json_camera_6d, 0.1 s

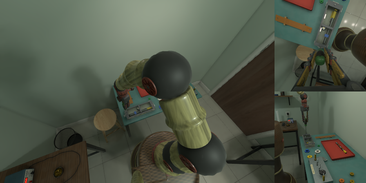R -98 110 854, 0 54 84, 67 62 -41, 31. Base. Camera 1745, 0 -55 -83
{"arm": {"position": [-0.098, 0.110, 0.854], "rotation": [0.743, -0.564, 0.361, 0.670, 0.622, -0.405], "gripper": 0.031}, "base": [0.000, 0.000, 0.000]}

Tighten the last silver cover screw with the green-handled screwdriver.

{"arm": {"position": [-0.101, 0.111, 0.858], "rotation": [0.484, -0.732, 0.479, 0.875, 0.410, -0.257], "gripper": 0.001}, "base": [0.000, 0.000, 0.000]}
